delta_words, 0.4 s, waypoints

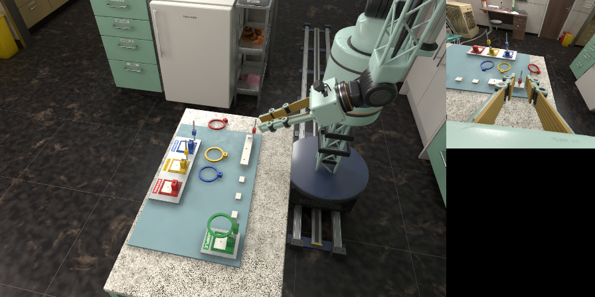R 142 675 755, -82 54 17, 21 0 98, 31. Base. Camera 788, 0 73 69, 100 0 0

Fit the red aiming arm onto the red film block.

R left 28 down 32 away 6 tipaway 0 B500500500
